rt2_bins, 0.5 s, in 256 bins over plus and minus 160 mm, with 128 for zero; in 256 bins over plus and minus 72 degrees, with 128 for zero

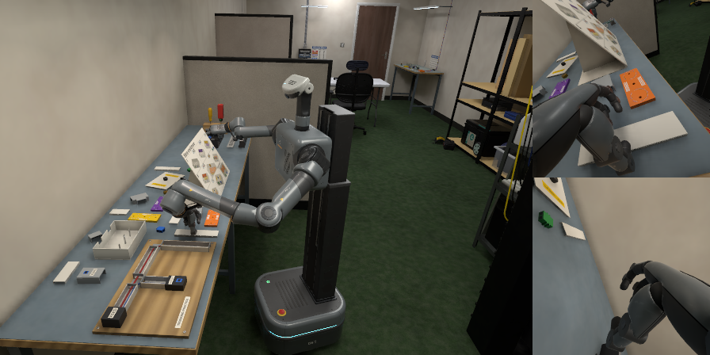R 360 -706 951, 34 -58 -74, 92 4 39, 30, tips 18 14 108, 27 78 109, 6 44 75, -13 40 67. L 546 114 842, -26 5 -96, 17 99 1, 31, tips 15 -14 109, 27 -78 109, 6 -44 74, -13 -40 67. Base. Camera 626 1317 1626, -27 -86 -42, -96 29 2

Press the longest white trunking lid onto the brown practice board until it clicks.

0 128 128 128 128 128 128 173 128 128 128 128 128 128 128 128 128 128 128 128 131 135 128 130 128 128 172 128 128 128 128 128 128 128 128 128 128 128 128 128 128 128
